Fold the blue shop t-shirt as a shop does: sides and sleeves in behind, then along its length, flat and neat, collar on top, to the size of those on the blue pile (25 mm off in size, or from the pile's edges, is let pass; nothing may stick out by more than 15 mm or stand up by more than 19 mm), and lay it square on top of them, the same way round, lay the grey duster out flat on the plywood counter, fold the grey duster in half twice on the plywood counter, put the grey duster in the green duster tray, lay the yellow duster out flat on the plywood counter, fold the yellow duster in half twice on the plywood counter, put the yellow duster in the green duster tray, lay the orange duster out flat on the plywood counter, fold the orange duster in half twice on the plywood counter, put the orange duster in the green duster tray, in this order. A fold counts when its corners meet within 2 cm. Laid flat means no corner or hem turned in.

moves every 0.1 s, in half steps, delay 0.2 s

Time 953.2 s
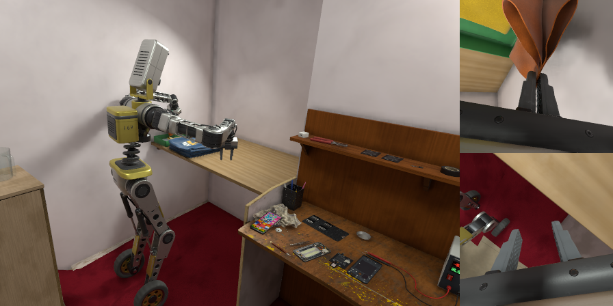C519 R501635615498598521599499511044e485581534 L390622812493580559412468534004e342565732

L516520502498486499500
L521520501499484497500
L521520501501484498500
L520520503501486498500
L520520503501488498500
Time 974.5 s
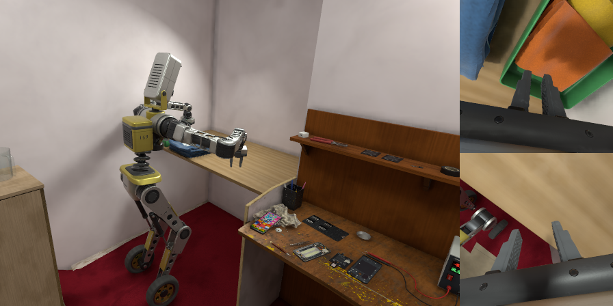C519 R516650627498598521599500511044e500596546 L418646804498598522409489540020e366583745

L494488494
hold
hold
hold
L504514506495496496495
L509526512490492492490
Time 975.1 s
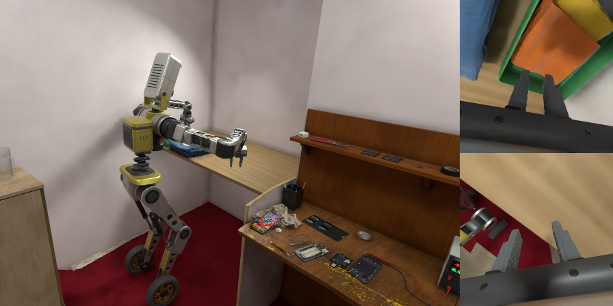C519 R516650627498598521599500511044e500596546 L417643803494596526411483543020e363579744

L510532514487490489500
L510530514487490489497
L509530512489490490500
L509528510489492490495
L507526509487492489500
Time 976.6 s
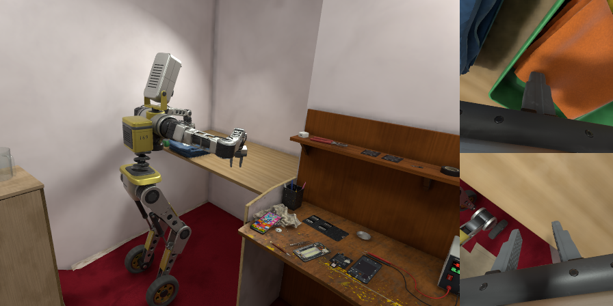C519 R516650627498598521599500511044e500596546 L421662808507599507405505531000e380595743

L500502500
hold
L500500500
hold
hold
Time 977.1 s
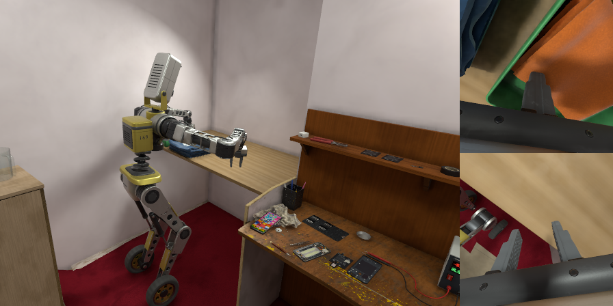C519 R516650627498598521599500511044e500596546 L421664808507599507405505531000e381595743

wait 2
L501500498
L502500494
L500500494
L500500494
L502500494
hold
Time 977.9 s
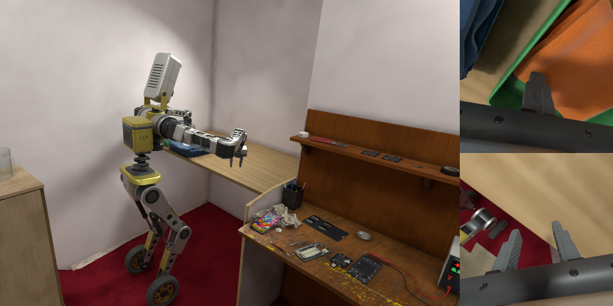C519 R516650627498598521599500511044e500596546 L421664807507599507405505531000e379595743

L501500498
L501500496
hold
hold
hold
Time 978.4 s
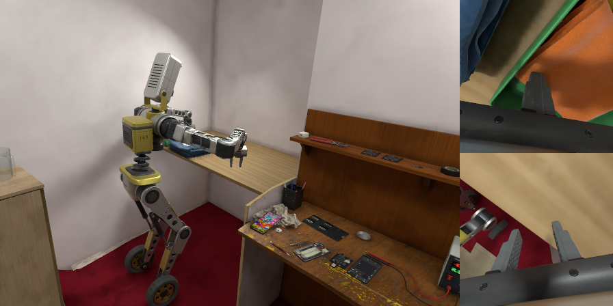C519 R516650627498598521599500511044e500596546 L421664806507599507405505531000e377594744

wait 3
L500502500
L501502498
hold
L499500496
L500500494
hold
L501500498
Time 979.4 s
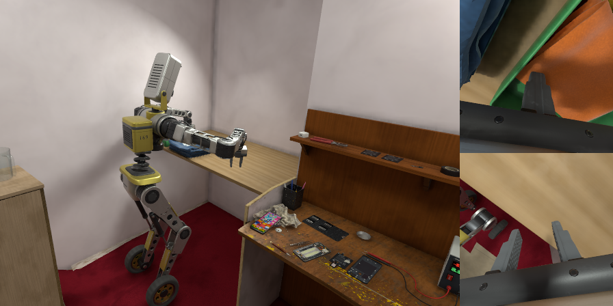C519 R516650627498598521599500511044e500596546 L421664806507599507405505531000e376594744

hold
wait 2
L500494500
L500486500
L500482500
L499482502
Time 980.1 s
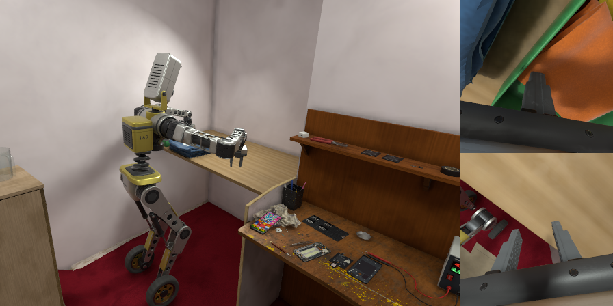C519 R516650627498598521599500511044e500596546 L421663805507599507405505531000e375594744

L501480504
L502480507
L503480510
L502480511
L501488509
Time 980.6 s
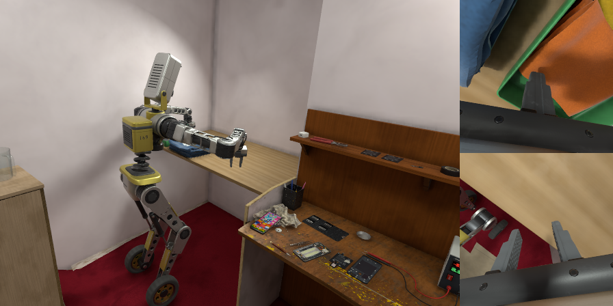C519 R516650627498598521599500511044e500596546 L422658806507599507405505531000e376591744

hold
hold
L500500500
L500498500502500501513
Re500500500 L495486496505504504500e482478502
L490476492509508510512
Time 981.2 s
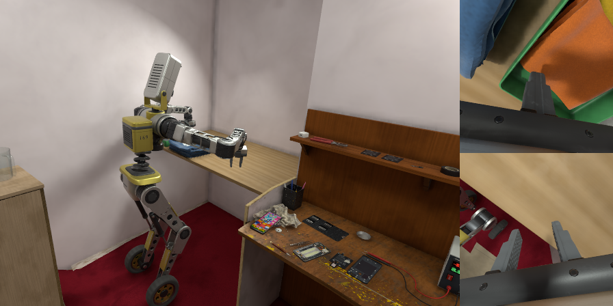C519 R516650627498598521599500511044e500596546 L422656807507599507405505531000e378591744

L488472487511508510500
L488470487511508510512
L489470490513510511500
L489470490513510511513
L489470490511510510500
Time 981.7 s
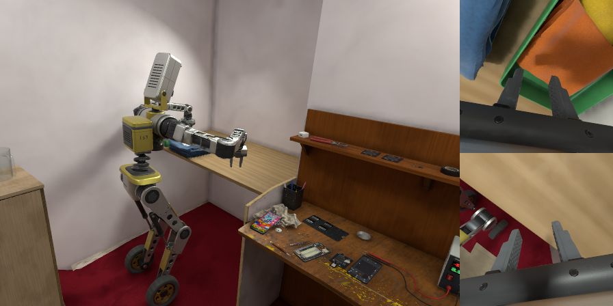C519 R516650627498598521599500511044e500596546 L420650805501599515407495537037e370584745

L488472492511510510500
L492484493
hold
hold
hold
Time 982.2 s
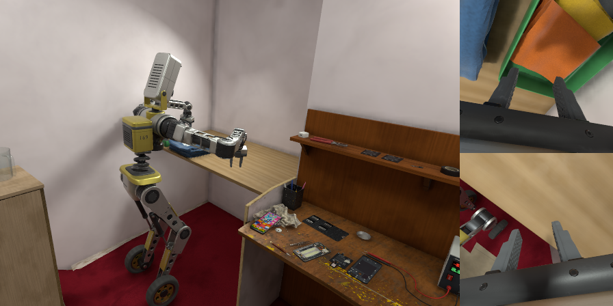C519 R516650627498598521599500511044e500596546 L417642803494596526411483543050e364580744

L495488483498496499507
L490476467494494498515
L489470460494492498500
L489470458494492498507
L491470459492494497500
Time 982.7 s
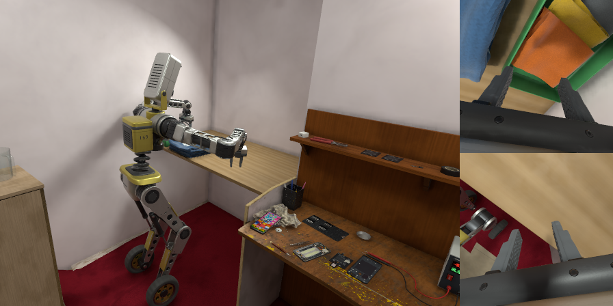C519 R516650627498598521599500511044e500596546 L415639798494597523410485541065e361579744

L489472460492494497508
L489472460494492498500e475486493
L490474462494492498500
L494484475
hold
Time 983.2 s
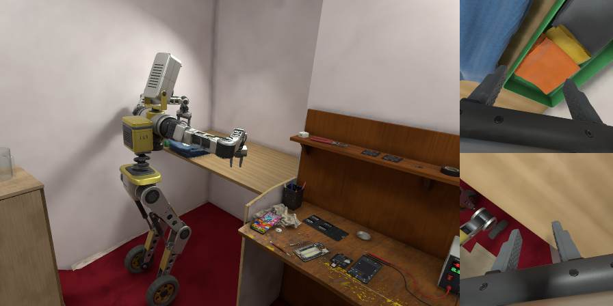C519 R516650627498598521599500511044e500596546 L412631787495598518407489535080e352576742

hold
hold
L508490471496486499505
L519480441493472495510
L523474430493468495500
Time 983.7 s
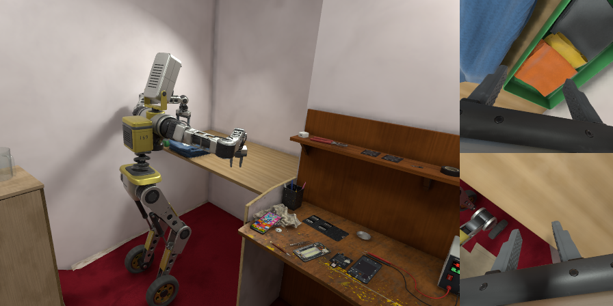C519 R516650627498598521599500511044e500596546 L412630784495599516406490533082e350575742

L521476429493468495505
L521480429493468495500
L523482430493468495505e505484498
L523482430493470495500
L523484430493470495505
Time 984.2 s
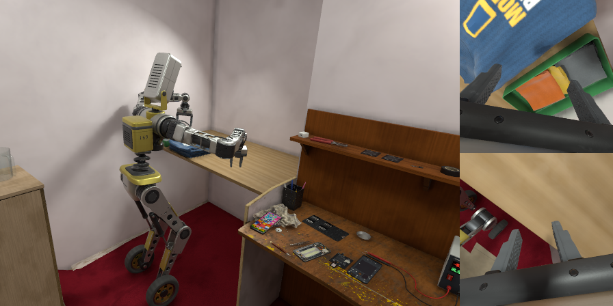C519 R516650627498598520599500511044e500596546 L417624765496599509400495504100e350574741

L523488430493468495500
R500500500500500500508 L523492430493468495505
L525494428493468495500
R498498499500500500508 L525496428493468495500
R498496499 L525498428495472496500e520482498
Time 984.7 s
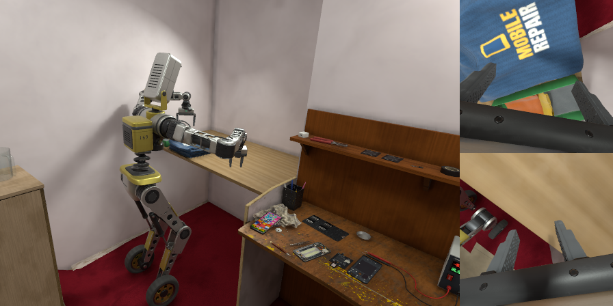C519 R516650627498598520599500511052e500596546 L423620746498600503403499475110e352570741

R497492497500500500509 L523500430498476499500
R497492497 L525500428498476499500
R497490497500500500508 L525500428498476499500
R495488496 L525502428500478500500
R493486495500500500508 L525502428500478500500e545474493
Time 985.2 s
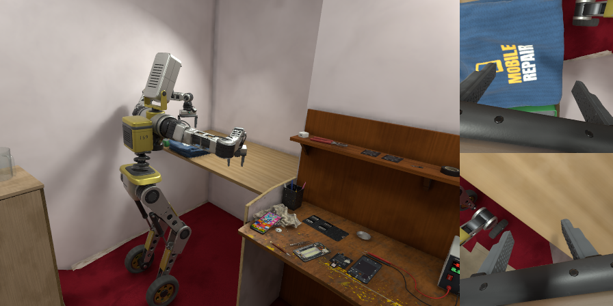C519 R515648627498598520599499511077e500596545 L431620724500600500414500449110e360565741

R493486495 L527504429498478499500e548472490
R493484495500500500508 L527504429498476499500
R494482494 L525506428500476500500
R492482493500500500509 L527508429500478500500
R490480492 L528510427498478499500
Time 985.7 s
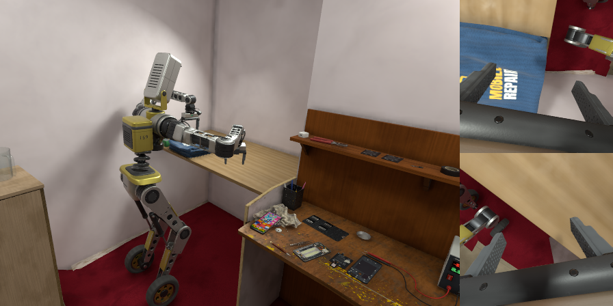C519 R514644626498598521599499511093e499595544 L437621706500600500425500434110e371560739

R491480495500500500508 L528510427498476499500e562476473
R492478493 L528512427500476500500e564476470
R492480493 L528514433500480500500e562482469
R493488495 L517510459498488499500
R498496499 L505502487
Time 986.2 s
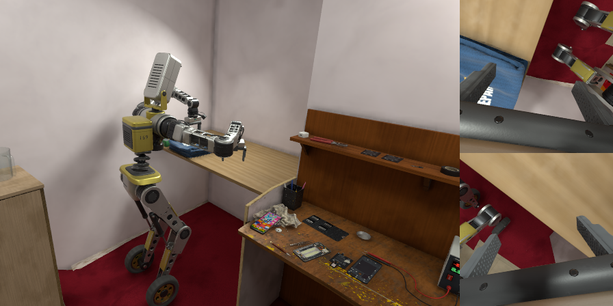C519 R511638624499598521599499511110e498593542 L444624687500600500441500419110e388554732

hold
L499500502500500500500
hold
L500500500
hold
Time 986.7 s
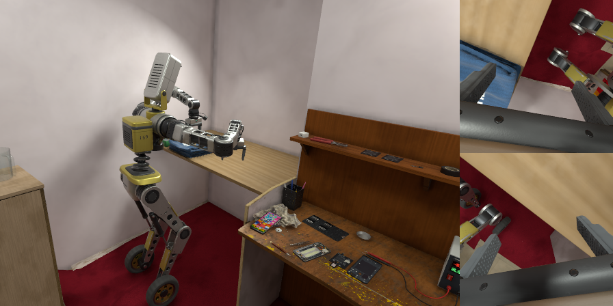C519 R511637623498598521599499511110e498593542 L445625683500600500444500417110e392553730

hold
hold
hold
hold
hold
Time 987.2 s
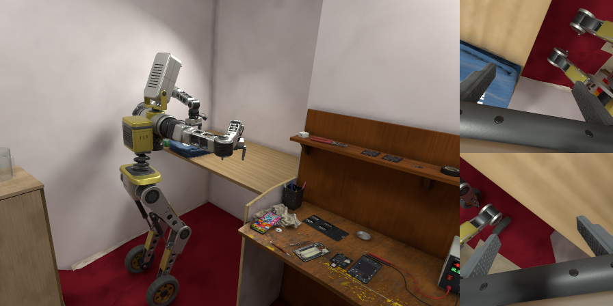C519 R511637623498598521599499511110e498593542 L445625683500600500444500417110e393553730

done
